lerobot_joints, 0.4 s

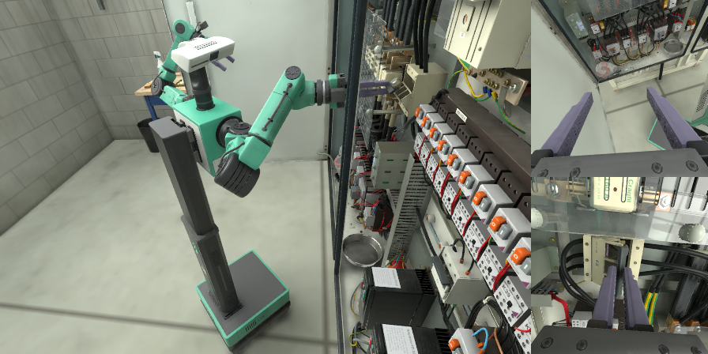R joints 84 129 -37 132 -127 64 -33, 348 -500 660, 70 -71 4, -3 3 100, 10. L joints 69 102 -13 109 -40 93 -25, 281 216 634, 49 -58 -65, -82 -56 -12, 80. Torso joints 874. Camera -304 -905 924, 43 68 -59, 80 -59 -10
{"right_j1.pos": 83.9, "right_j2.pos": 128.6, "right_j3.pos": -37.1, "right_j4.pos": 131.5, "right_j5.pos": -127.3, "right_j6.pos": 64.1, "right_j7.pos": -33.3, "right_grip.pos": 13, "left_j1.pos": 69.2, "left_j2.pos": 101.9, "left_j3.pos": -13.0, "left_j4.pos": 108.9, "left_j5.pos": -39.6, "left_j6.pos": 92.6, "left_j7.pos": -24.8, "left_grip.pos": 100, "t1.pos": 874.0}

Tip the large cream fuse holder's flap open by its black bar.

{"right_j1.pos": 87.2, "right_j2.pos": 132.9, "right_j3.pos": -42.9, "right_j4.pos": 138.9, "right_j5.pos": -135.0, "right_j6.pos": 61.2, "right_j7.pos": -26.1, "right_grip.pos": 0, "left_j1.pos": 68.8, "left_j2.pos": 101.9, "left_j3.pos": -12.6, "left_j4.pos": 108.9, "left_j5.pos": -39.6, "left_j6.pos": 92.5, "left_j7.pos": -24.7, "left_grip.pos": 100, "t1.pos": 873.9}
